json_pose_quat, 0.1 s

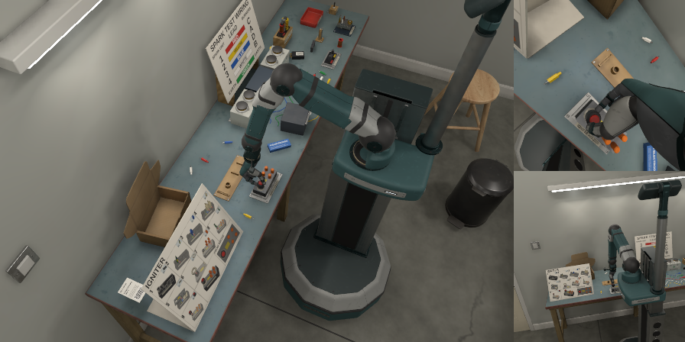R 130 -379 77, -4 60 -80, 5 -80 -60, 15, tips 15 26 124, 15 66 125, 7 45 63. Base. Camera 1058 29 1614, -52 -24 -82, -41 91 0
{"arm": {"position": [0.130, -0.379, 0.077], "rotation": [0.318, -0.948, -0.028, 0.010], "gripper": 0.015, "thumb": [0.015, 0.026, 0.124], "index": [0.015, 0.066, 0.125], "middle": [0.007, 0.045, 0.063]}, "base": [0.000, 0.000, 0.000]}

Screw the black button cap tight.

{"arm": {"position": [0.127, -0.378, 0.077], "rotation": [0.309, -0.929, 0.192, -0.064], "gripper": 0.000, "thumb": [0.015, 0.037, 0.122], "index": [0.016, 0.057, 0.123]}}
